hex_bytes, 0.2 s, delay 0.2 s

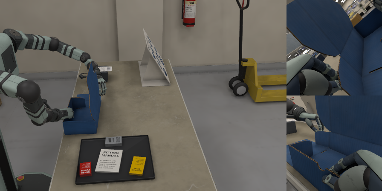R -424 915 1386, -20 67 71, 94 -7 33, 0, tips 18 37 103, 17 46 104, 7 45 104, -10 39 101. L -269 916 1602, 14 88 -46, -49 47 74, 0, tips 13 -37 105, 18 -46 106, 3 -41 105, -10 -42 102. Base. Camera 975, -1 50 86, 100 1 0

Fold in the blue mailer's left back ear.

7F87FE808800800800FFF80080080080080080080080080080080080096875C8787988057E6FFF8267177827F58867BE80A8487D6800800800800800800
